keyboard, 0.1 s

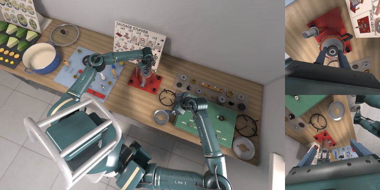R 188 755 241, -27 91 32, -61 10 -79, 110. L 41 913 542, 0 100 1, 86 -1 50, 37. Base. Camera 1081, 2 93 36, 100 -2 0

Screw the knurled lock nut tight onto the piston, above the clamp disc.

L> e12 x37
